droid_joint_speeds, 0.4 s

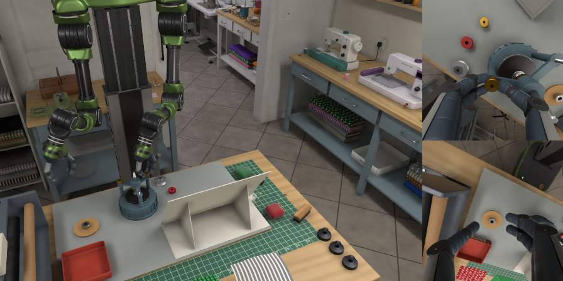R joints 21 3 121 -25 -92 -147, 450 -411 1085, -1 0 -100, -47 88 1, 45, tips 0 -32 145, 12 30 146, -12 30 146. L joints -34 9 99 15 -71 158, 479 -81 1004, -1 0 -100, 56 -83 -1, 16, tips 0 18 145, 12 -15 146, -12 -15 146. Torso joints 780. Base. Camera 1696 -335 1971, -76 35 -55, 42 91 0

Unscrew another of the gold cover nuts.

[0.00, 0.00, 0.00, 0.00, 0.00, 0.00, 0.64, 0.000, 0.000, 0.000, 0.000, 0.000, 0.000, 0.000, 0.000, 0.000, 0.13, 0.08, -0.09, 0.64, -0.27, -1.00, 0.82, 0.000, 0.030, 0.006, 0.000, -0.025, 0.006, 0.000, -0.024, 0.004, 0.000, 0.000, 0.000, 0.000]
